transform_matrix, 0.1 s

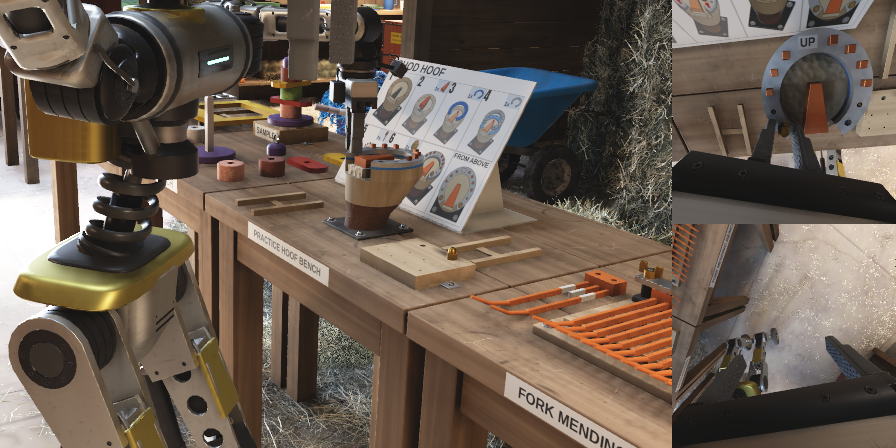R 352 -381 383, 0 0 -100, 0 -100 0, 110. L 207 421 145, 0 0 -100, 46 -89 0, 24. Base. Camera 519 -1034 452, -22 93 -29, 97 24 4
right matrix: 1.000 0.001 0.000 0.352 0.001 -1.000 0.001 -0.381 0.000 -0.001 -1.000 0.383; gripper: 0.110
left matrix: 0.886 0.464 0.000 0.207 0.464 -0.886 0.002 0.421 0.001 -0.001 -1.000 0.145; gripper: 0.024
base: 0.000 0.000 0.000

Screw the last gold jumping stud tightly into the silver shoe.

left matrix: 0.882 0.472 0.000 0.207 0.472 -0.882 0.002 0.421 0.001 -0.001 -1.000 0.154; gripper: 0.028
